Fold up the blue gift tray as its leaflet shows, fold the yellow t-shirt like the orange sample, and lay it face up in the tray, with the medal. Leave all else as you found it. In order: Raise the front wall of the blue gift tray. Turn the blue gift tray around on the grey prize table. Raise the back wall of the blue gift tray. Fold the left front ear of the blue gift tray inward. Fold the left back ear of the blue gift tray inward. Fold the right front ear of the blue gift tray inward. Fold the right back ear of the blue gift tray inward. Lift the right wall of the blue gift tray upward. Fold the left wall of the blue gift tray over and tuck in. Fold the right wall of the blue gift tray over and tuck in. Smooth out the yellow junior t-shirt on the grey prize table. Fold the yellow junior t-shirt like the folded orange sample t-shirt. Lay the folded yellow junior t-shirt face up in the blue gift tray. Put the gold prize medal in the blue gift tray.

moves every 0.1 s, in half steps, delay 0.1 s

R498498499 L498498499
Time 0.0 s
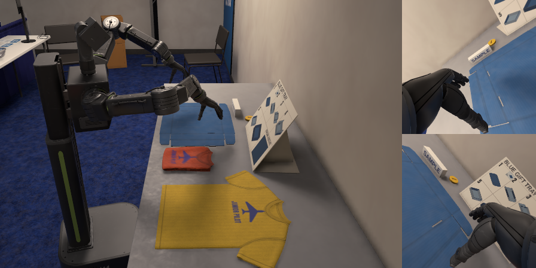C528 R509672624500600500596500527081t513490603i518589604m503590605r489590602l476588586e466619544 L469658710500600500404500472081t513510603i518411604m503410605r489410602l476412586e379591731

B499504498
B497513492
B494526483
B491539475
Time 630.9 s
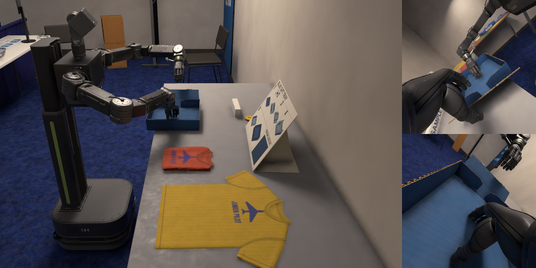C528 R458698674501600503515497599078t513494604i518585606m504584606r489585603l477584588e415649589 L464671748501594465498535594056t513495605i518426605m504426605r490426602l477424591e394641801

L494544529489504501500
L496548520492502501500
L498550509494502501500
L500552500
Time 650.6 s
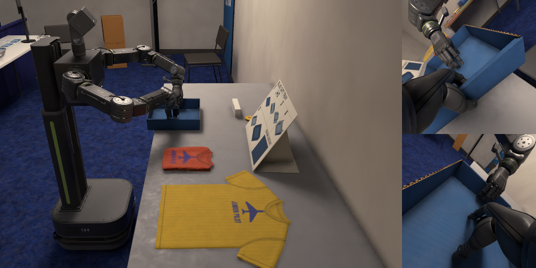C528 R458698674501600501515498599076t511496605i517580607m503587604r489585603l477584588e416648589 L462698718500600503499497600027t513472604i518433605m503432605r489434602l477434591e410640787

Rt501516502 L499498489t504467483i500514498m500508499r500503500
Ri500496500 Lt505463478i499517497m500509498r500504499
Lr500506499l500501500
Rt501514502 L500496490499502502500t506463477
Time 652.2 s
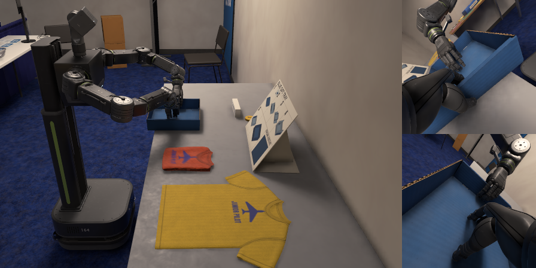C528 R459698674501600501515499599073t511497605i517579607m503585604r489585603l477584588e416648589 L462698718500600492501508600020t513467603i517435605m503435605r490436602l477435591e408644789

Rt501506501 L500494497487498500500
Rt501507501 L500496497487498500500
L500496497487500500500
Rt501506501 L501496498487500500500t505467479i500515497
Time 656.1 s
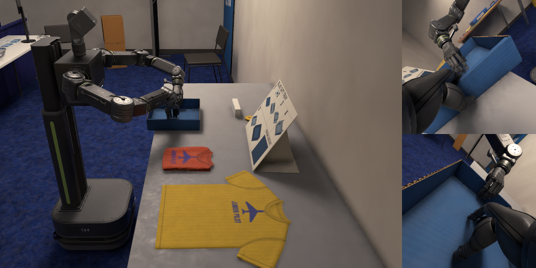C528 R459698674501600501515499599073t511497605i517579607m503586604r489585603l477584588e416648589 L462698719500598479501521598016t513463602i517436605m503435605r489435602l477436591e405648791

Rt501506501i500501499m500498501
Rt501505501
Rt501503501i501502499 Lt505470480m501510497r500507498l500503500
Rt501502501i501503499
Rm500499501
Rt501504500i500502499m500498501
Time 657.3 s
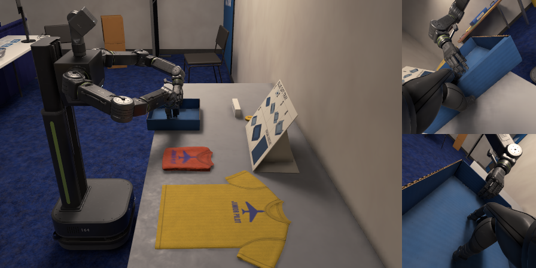C528 R459698674501600501515499599073t511497605i517579607m503586604r489585603l477584588e416648589 L462698719500598479501521598015t513463602i517436605m503436605r489436602l477436591e405648791

Rm500499501
Lt505469480m500511497l501504500
Rt501505501i500501499m500498501
Rt501509501i500500499m500497501
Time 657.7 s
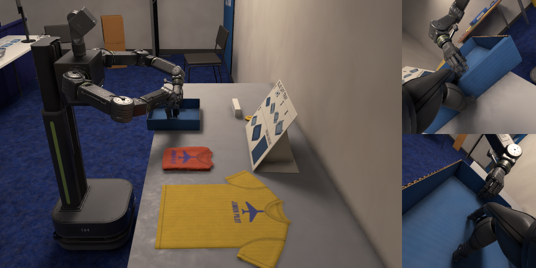C528 R459698674501600501515499599073t511497605i517579607m503586604r489585603l477584588e416648589 L462698719500598479501521598015t513463602i517436605m503436605r489436602l477437591e405648791

Ri500499499
hold
Rt501508501
Rt501507501i500501499
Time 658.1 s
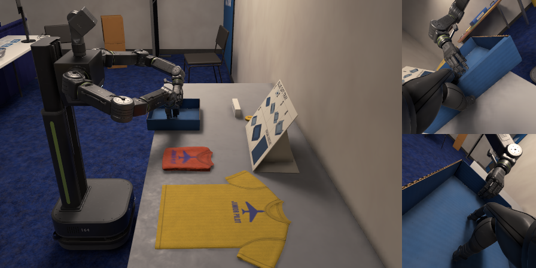C528 R459698674501600501515499599073t511497605i517579607m503586604r489585603l477584588e416648589 L462698719500598479501521598014t513463603i517437605m503436605r489436602l477437591e405648791

Rt501505501m500498501
Rt501504501i501502499
Rt501503501i501503499
Rt501502501m500499501
hold
Rt501505501i500502499m500498501
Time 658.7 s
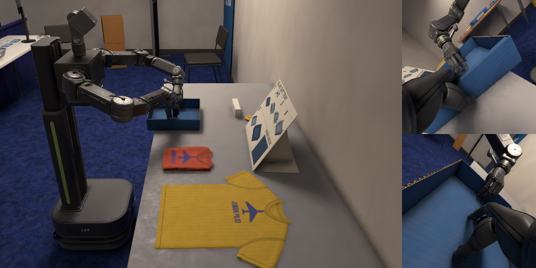C528 R459698674501600501515499599073t511497605i517579607m503586604r489585603l477584588e416648589 L462698719500598479501521598014t513463603i517437605m503437605r489437602l477437591e405648791

Rt501508501i500500499m500497501 Lt505469479i500517496r501506499l499503500
Rt501509501i500499499
hold
Rt501508501
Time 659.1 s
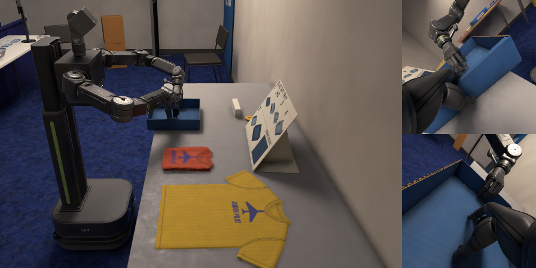C528 R459698674501600501515499599073t511497605i517579607m503586604r489585603l477584588e416648589 L462698719500598479501521598013t513463603i517437605m503437605r489437602l477437591e405648791

Rt501507501i500501499
Rt501505501m500498501
Rt501504501i500502499
Rt501503501i500503499
Rt501502501m500499501
hold
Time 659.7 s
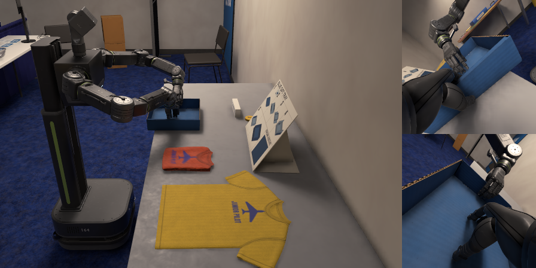C528 R459698674501600501515499599073t511497605i517579607m503586604r489585603l477584588e416648589 L462698719500598479501521598013t513463603i517438605m503437605r490437602l477437591e405648791

Rt501505501i500501499m500498501
Rt501508501i500500499m500497501
Rt501509501
Ri500499499 Ll501503500
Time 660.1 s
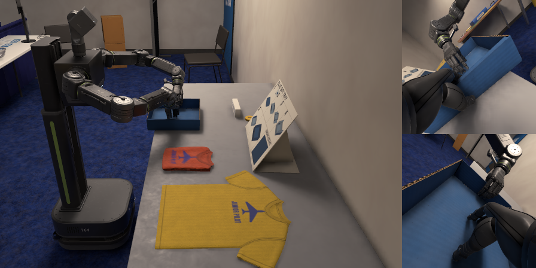C528 R459698674501600501515499599073t511497605i517579607m503586604r489585603l477584588e416648589 L462698719500598479501521598013t513463603i517438605m503437605r490437602l477437591e405648791

Rt501508501
Rt501507501i500501499
Rt501505501m500498501
Rt501504501i501502499
Rt501503501i501503499
Rt501502501m500499501
hold
Rt501505501i500502499m500498501
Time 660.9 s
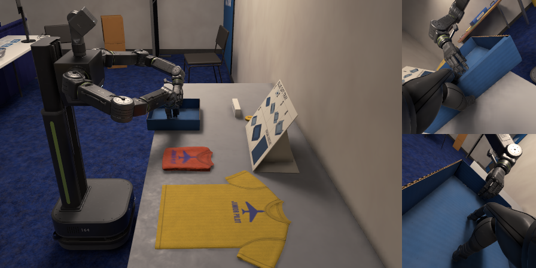C528 R459698674501600501515499599073t511497605i517579607m503586604r489585603l477584588e416648589 L462698719500598479501521598013t513463603i517438605m503437605r490437602l477437591e405648791

Rt501508501i500500499m500497501
Rt501509501
hold
Rt501508501
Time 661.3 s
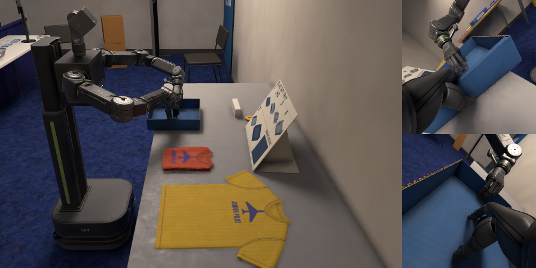C528 R459698674501600501515499599073t511497605i517579607m503586604r489585603l477584588e416648589 L462698719500598479501521598013t513463602i517438605m503437605r490437602l477437591e405648791

Rt501507501
Rt501505501i500501499m500498501
Rt501504501i500502499
Rt501503501i500503499
Rt501502501m500499501
hold
Rt501505501i500502499m500498501
Rt501508501i500500499m500497501
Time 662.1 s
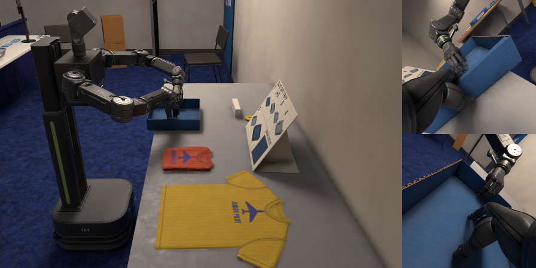C528 R459698674501600501515499599073t511497605i517579607m503586604r489585603l477584588e416648589 L462698719500598479501521598013t513463602i517438605m503438605r490437602l477438591e405648791

Rt501509501 Lt506469479r500505500l500503500
hold
Rt501508501
Rt501507501
Rt501505501i500502499m500498501 Lr500506499
Rt501504501
Rt501503501i501503499
Rt501502501m500499501
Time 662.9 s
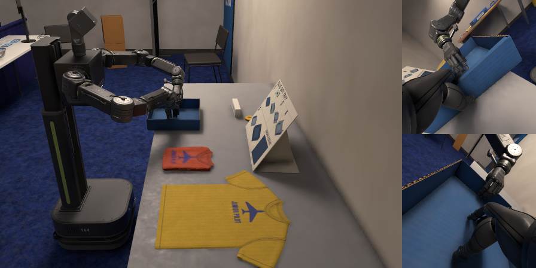C528 R459698674501600501515499599073t511497605i517579607m503586604r489585603l477584588e416648589 L462698719500598479501521598012t513463603i517438605m503438605r489438603l477438591e405648791

hold
Rt501505501i500502499m500498501
Rt501508501i500500499m500497501
Rt501509501
hold
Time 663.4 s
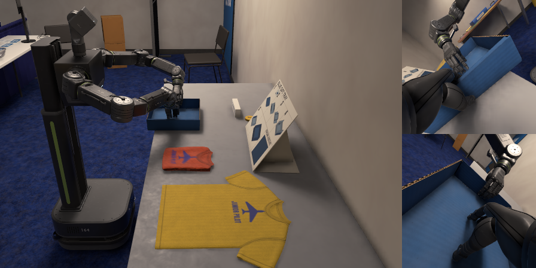C528 R459698674501600501515499599073t511497605i517579607m503586604r489585603l477584588e416648589 L462698719500598479501521598012t513463603i517438605m503438605r489438603l477438591e405648791

Rt501508501
Rt501507501
Rt501505501i500502499m500498501
Rt501504501
Rt501503501i500503499
Rt501502501m500499501
hold
Rt501505501i500502499m500498501
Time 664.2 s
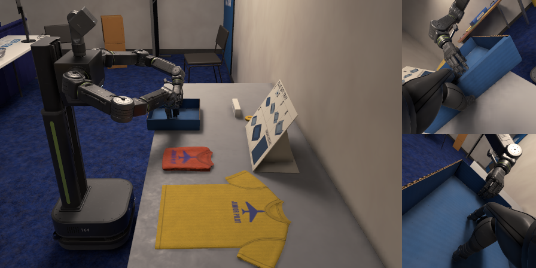C528 R459698674501600501515499599073t511497605i517579607m503586604r489585603l477584588e416648589 L462698719500598479501521598012t513463603i517438605m503438605r489438603l477438591e405648791

Rt501508501i500500499m500497501
Rt501509501
hold
Rt501508501
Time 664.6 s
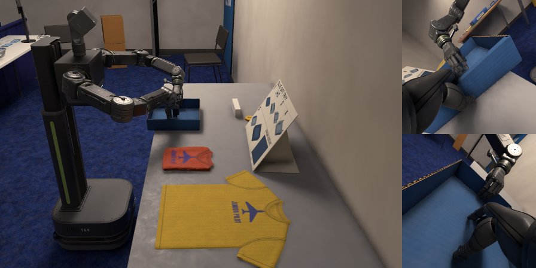C528 R459698674501600501515499599073t511497605i517579607m503586604r489585603l477584588e416648589 L462698719500598479501521598012t513463603i517438605m503438605r489438603l477438591e405648791

Rt501507501
Rt501505501i500502499m500498501
Rt501504501
Rt501503501i501503499
Rt501502501m500499501
hold
Rt501504501i500502499m500498501
Rt501508501i500500499m500497501
Rt501509501
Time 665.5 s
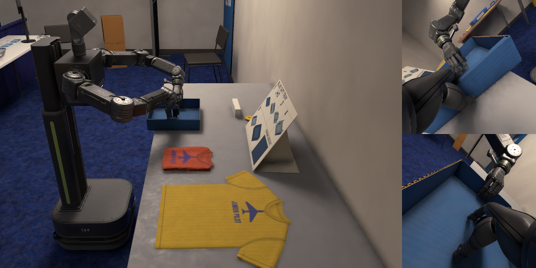C528 R459698674501600501515499599073t511497605i517579607m503586604r489585603l477584588e416648589 L462698719500598479501521598012t513463603i517438605m503438605r489438603l477438591e405648791

Ri500499499
hold
Rt501508501i500500499
Rt501506501i500501499m500498501
Rt501505501i500502499
Rt501503501
Ri501503499m500499501
Rt501502500
Rt501503501
Rt501505501i500502499m500498501
hold
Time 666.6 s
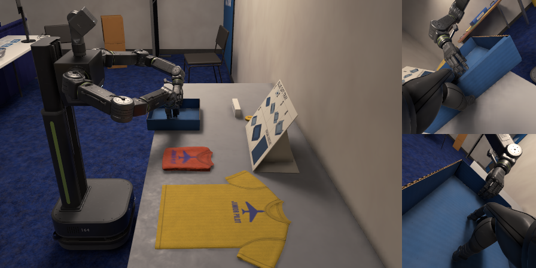C528 R459698674501600501515499599073t511497605i517579607m503586604r489585603l477584588e416648589 L462698719500598479501521598012t513463603i517438605m503438605r489438603l477438591e405648791

Ri500501499
Rt501507501
Rt501506501
hold
Rt501505501
Ri500502499
Rt501504501
hold
hold
Rt501505501
Rt501506501i500501499 Lt505470480i500515496r500507499l499503500
hold
Lt505468479i500517495m500510496
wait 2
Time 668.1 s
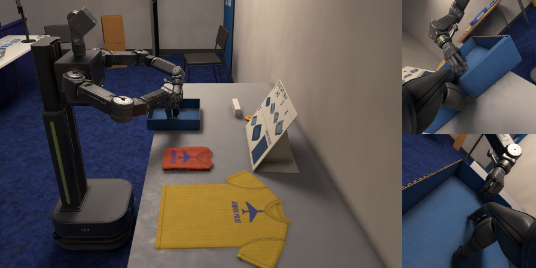C528 R459698674501600501515499599073t511497605i517579607m503586604r489585603l477584588e416648589 L462697719500598479501521598012t513463603i518439605m503438605r489438603l477438592e405648791

Rt501505501
Ri500502499
hold
Rt501504501 Li500515496m501508498r501507498l500503500
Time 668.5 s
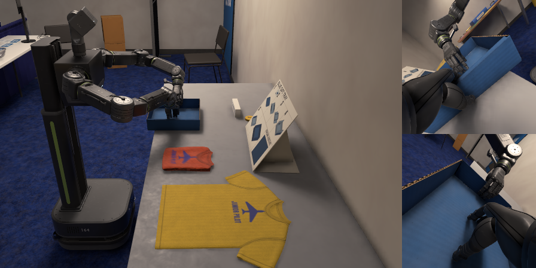C528 R459698674501600501515499599073t511497605i517579607m503586604r489585603l477584588e416648589 L462698719500598479501521598010t513462603i518440605m503439604r489439603l477439592e405648791

hold
hold
Rt501505501
Rt501507501i500501499
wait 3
Rt501506501 Li499514496r500506499l501503500
Rt501505501i500502499
Rt501504501
hold
Rt501503501m500499501
Rt501504501
Rt501505501m500498501
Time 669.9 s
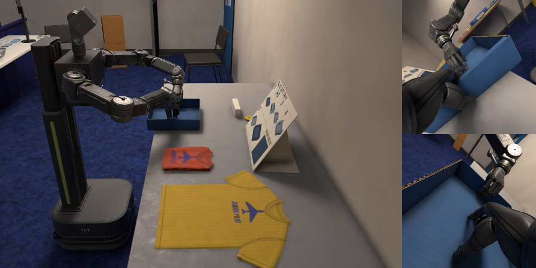C528 R459698674501600501515499599073t511497605i517579607m503586604r489585603l477584588e416648589 L462697719500598479501521598010t513462603i518440605m503440605r489440602l478439592e405648791

Rt501508501i500500499m500497501
Rt501509501
hold
Rt501508501
Rt501506501i500501499m500498501
Rt501505501i500502499
Rt501504501
Rt501503501i501503499m500499501
Rt501502501
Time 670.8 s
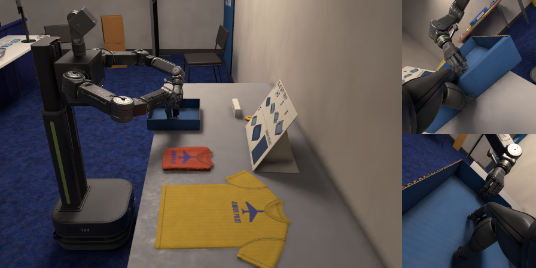C528 R459698674501600501515499599073t511496605i517579607m503586604r489585603l477584588e416648589 L462697719500598479501521598010t513462603i518440605m503440605r489440602l478439592e405648791

hold
Rt501504501i500502499m500498501
Rt501508501i500500499m500497501
Rt501509501
Rt501510501
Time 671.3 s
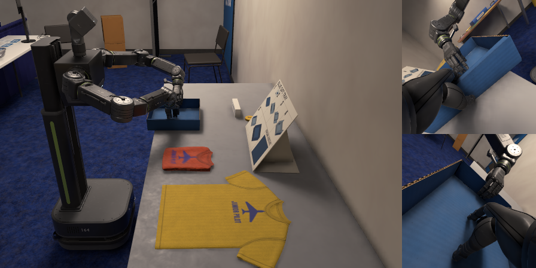C528 R459698674501600501515499599073t511497605i517579607m503586604r489585603l477584588e416648589 L462697719500598479501521598010t513462603i518440605m503440605r489440602l478439592e405648791

Rt501509501
Rt501507501
Rt501506501i500502499m500498501
Rt501504501
Rt501503501i500503499m500499501
Rt501502501
Ri500504499
Rt501503501i500503499
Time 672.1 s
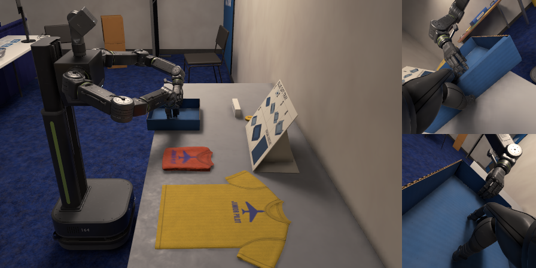C528 R459698674501600501515499599073t511497605i517579607m503586604r489585603l477584588e416648589 L462697719500598479501521598010t513462603i518440605m503440605r489440602l478439592e405648791

Rt501507501i500501499m500497501
Rt501509501i500499499 Lt506468478i499514496l500502500
hold
hold
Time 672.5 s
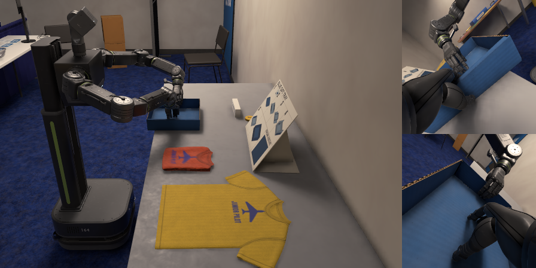C528 R459698674501600501515499599073t511496605i517579607m503586604r489585603l477584588e416648589 L462697719500598479501521598010t513462603i518440605m503440605r489440603l478439592e405648791

Rt501508501i500500499
Rt501506501i500501499m500498501
Rt501505501i501502499
Rt501504501
Rt501503501i501503499m500499501
Rt501502501
hold
Rt501504501 L500496500499498502500
Rt501508501i500500499m500497501 L499496502
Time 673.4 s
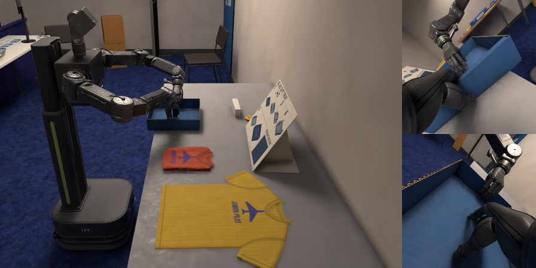C528 R459698674501600501515499599073t511497605i517579607m503586604r489585603l477584588e416648589 L462698719500598479501521598010t513462603i518440605m503440605r489440603l478439592e405648791

Rt501509501 L499496502496498502500
Rt501510501 L500496503
Rt501509501 L500496503
Rt501507501 L499496504497498500500m500507498r501507498
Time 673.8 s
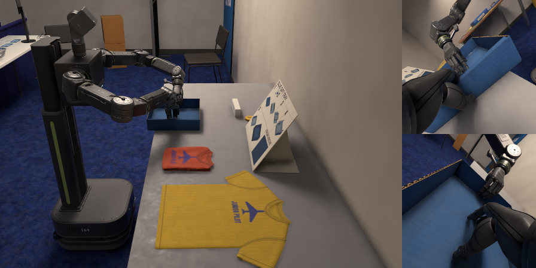C528 R459698674501600501515499599073t511497605i517579607m503586604r489585603l477584588e416648589 L462698719500597477501523597009t513462603i518440605m503439605r489439603l477438592e404648791

Rt501505501i500502499m500498501
Rt501504501 L499496504496498502500
Rt501502501i500503499 L501496506496498502500
hold
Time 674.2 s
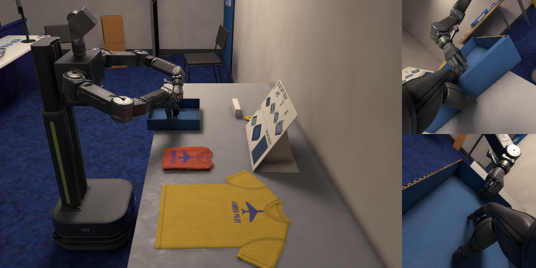C528 R459698674500600501515499599073t511497605i517579607m503586604r489585603l477584588e416648589 L462698720500597476501524597009t513461603i518440605m503439605r490439602l477438592e404648792

L499496507
Rt501505501i500501500 L499496507496496502500
Rt501509501i500499500m500496501 L499496507494496501500t505468478i499516496m500509497
Ri500498500 L501496508
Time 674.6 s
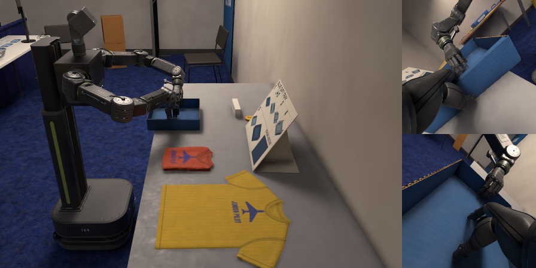C528 R458698674501600501515499599073t511498605i517580607m503587604r489585603l477584588e416648589 L462698720500597476501524597009t514461603i518440605m503439605r490439602l478437591e404649792

Rt502510501i500496500
Rt502509501i500496500
Rt502506501i500498500m500496501
Rt502503500i500499500m500497501
Rt502501500
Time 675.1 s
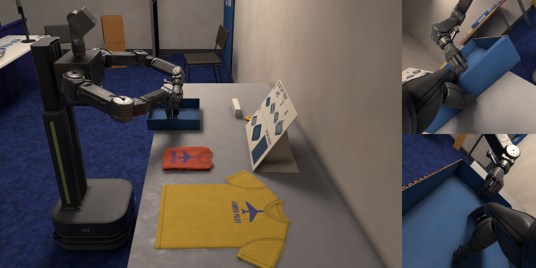C528 R458698674500600500515500599074t511498605i517582606m503587604r489585603l477584588e416647590 L462698720500597475501525597009t513461603i517440605m503439605r490439602l477437591e404649792

Rt502500500i500501500m500498501
Rt502499500
hold
Rt501498500
hold
Ri500502500
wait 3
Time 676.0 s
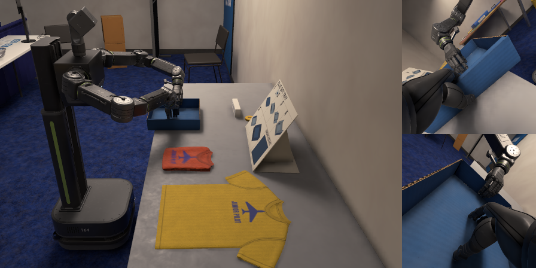C528 R459698674501600500515500599075t511498605i517583606m503586604r489585603l477584588e416647590 L462698720500597475501525597009t513461603i517440605m503439605r490439602l477437591e404649792

Rt502499500i500500499
Rt502500500m500498501 L502496507496496502500
L502494507
Rt501499500
L502492507
Rt501498500
hold
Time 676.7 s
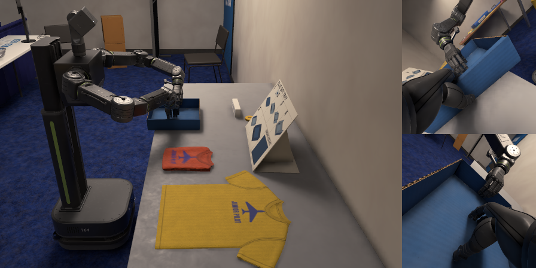C528 R459698674501600500515500599075t511497605i518583605m504586604r489585603l477584588e416647590 L462698720500597475501525597009t513461603i517440605m503439605r490439602l478437591e404649792

Ri500501500 L502490507494496501500
hold
hold
L502490507
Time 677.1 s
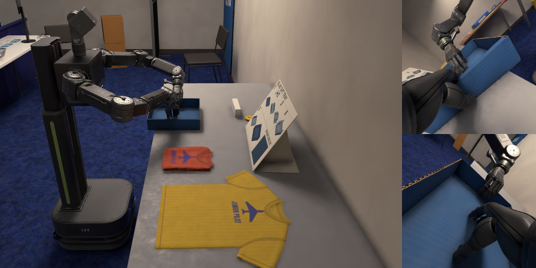C528 R459698674501600500515500599076t511497605i518584605m504587604r489585603l477584588e416648590 L462697720500597475501525597008t513461603i517440605m503440605r490440602l478437591e403649792

Rm500498502
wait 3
Rt502499500i500499501
hold
Rt502500500m500497501
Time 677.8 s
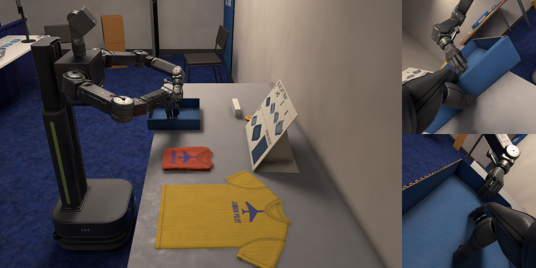C528 R459698674501600501515499599076t511497605i517585606m503588604r489585603l477584588e416648590 L462697720500597475501525597008t513461603i517440605m503440605r490440602l478437591e403649792

Rt502504501i500496501m500495502
Rt502509501i500494501m500494501
Rt502510502i500494501
hold
Rt502508501i500495501 Ll499504500
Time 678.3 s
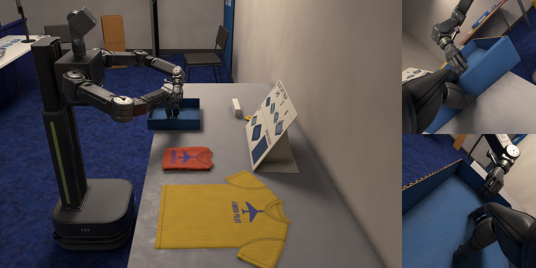C528 R459698674501600500515500599075t511498605i517583606m503588604r489585603l477584588e416647590 L462697721500597475501525597008t513461603i517440605m503440605r490440602l478437591e403649792

Rt502507501m500494502
Ri500496501
Rt502506501 L502490504
Rt502505501m500495502
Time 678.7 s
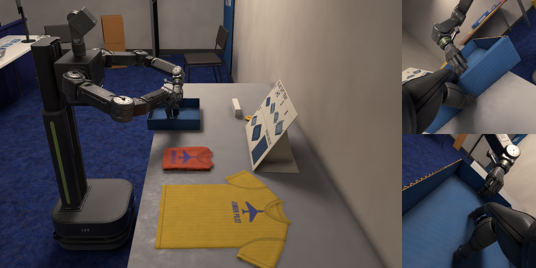C528 R459698674501600500515500599075t511498605i517583606m503588604r489585603l477584588e416647590 L462697721500597475501525597008t513461603i517440605m503440605r490440602l477438591e403649792

Rt502504501i500497501
Rm500495501
Ri500498500
Rt502507501i500496500m500494501
Rt502512502i500494501m500493502
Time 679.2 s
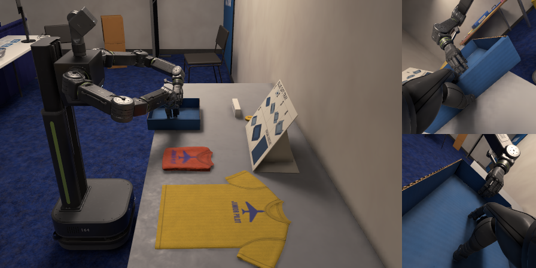C528 R459698674501600500515499599075t511498605i517583606m503588604r489585603l477584588e416647590 L462697721500597475501525597008t513461603i517440605m503440605r490440602l477438591e403649792

Rt502510501i500494501
Rt502507501i500496501m500494502 L502488504
Rt502506501 L501488506494494501500
Rt502504501i500497501m500495502
Rt502503500i500498500m500495501 L502486507
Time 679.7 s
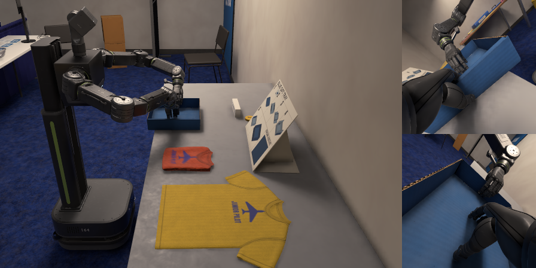C528 R459698674501600501515499599075t511498605i517583606m503588604r489585603l477584588e416647590 L462697721500597474500526597008t513461603i517441605m503440605r490440602l477438591e403649792

Rt502502500
Rt502503500
Rt502502501i500498501
Rt502500501i500499501m500495502 L502488504
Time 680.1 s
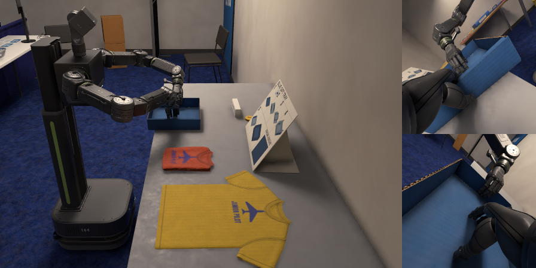C528 R459698674501600501515499599076t510498605i517584605m503589604r489585603l477584588e416647590 L462697721500597474500526597008t513461603i517441605m503440605r490440602l477438591e403649793

Rt502499500
hold
Rt502503500i500497500m500494501
R497524495t502507501i500496500
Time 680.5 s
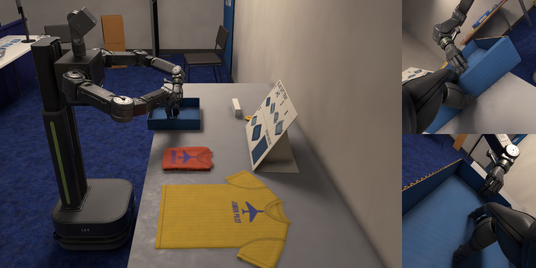C528 R459698674501600501515499599075t510498605i517583606m504589604r489585603l477584588e416647590 L462697721500597474500526597008t513461603i517441605m503440605r490440602l477438591e403649793

Rt502505501
Rt502503501i500497501
Rt502501501i500498501m500495502
Rt502500501
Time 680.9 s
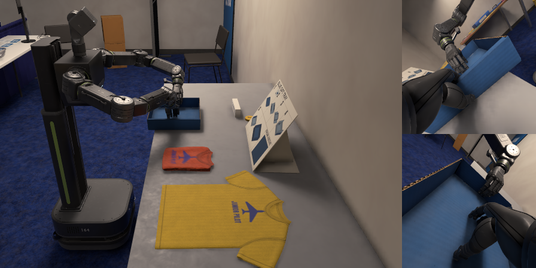C528 R459698674501600501515499599076t511498605i518584605m504589604r489585603l477584588e416647590 L462697721500597474500526597008t513461603i517441605m503440605r490440602l477438591e403649793

Rt502499500i500499500
Rt502501500i500497500
Rt502505501i500496501m500494502
Rt502504501
Rt502502501i500497501
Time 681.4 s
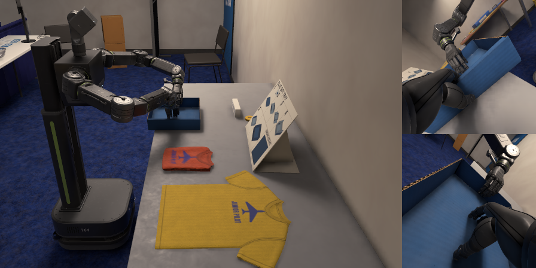C528 R459698674501600501515499599075t511499606i518584606m504589604r489585603l477584588e416647590 L462697721500597475500525597008t513461603i517441605m503440605r490440602l477438591e403649793

Lt504468478i501514496m501507498r500506498l500504500
Rt502505501i500496501
Rt502507501i500495501m500493502
hold
Rt502508501
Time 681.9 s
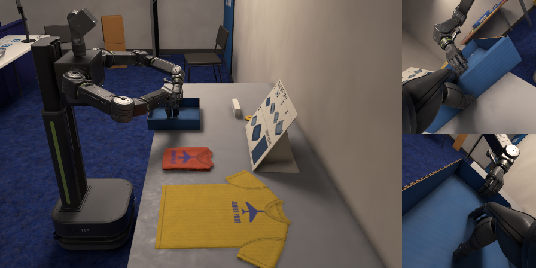C528 R459698674501600501515499599075t511499606i518583606m504589604r489585603l477584588e416647589 L462697721500597474500526597008t513461603i519441605m504441605r489440602l477438591e403649793

Ri500495501
Rt502507501
Rt502506501
Ri500496501
Rt502505501
hold
Rt502504501
Rt502505501
hold
Rt502507501i500495501 Lt504468477i499514496l501504500
Rt502508501
hold
hold
Rt502507501
hold
Rt502505501i500496501
hold
hold
hold
hold
Rt502506501
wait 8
Lt505468477i498514496m500507497l499503500
hold
hold
hold
L502490504494496501500
hold
hold
hold
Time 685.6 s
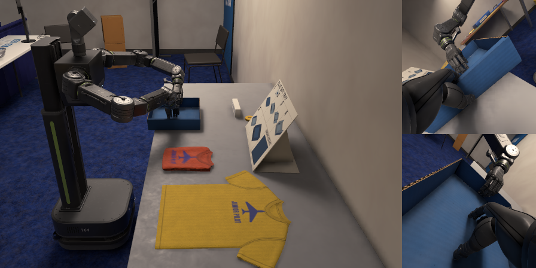C528 R459698674501600501515499599075t511499606i518583606m504589604r489585603l477584588e416647590 L462697721500597474500526597008t513461603i517441605m503441605r489440602l477437591e403649793

hold
hold
hold
hold
hold
hold
hold
hold
hold
hold
hold
hold
hold
hold
hold
hold
hold
hold
hold
hold
hold
Lt505467476i500514496l500504501
hold
hold
hold
hold
hold
hold
hold
hold
hold
hold
hold
hold
hold
hold
hold
hold
hold
hold
hold
hold
hold
hold
hold
hold
hold
hold
hold
hold
hold
hold
hold
hold
hold
hold
hold
hold
hold
hold
hold
hold
hold
hold
hold
hold
hold
Lt505467475i500513496r500505499l501504500
hold
hold
hold
hold
hold
hold
hold
hold
hold
hold
Lr501506499l499504500
hold
hold
hold
hold
hold
hold
hold
hold
hold
hold
hold
hold
hold
hold
hold
hold
hold
hold
hold
hold
hold
hold
hold
hold
hold
hold
hold
hold
hold
hold
Lt506467475r500507498l500504500
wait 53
Li499513496r501508498
hold
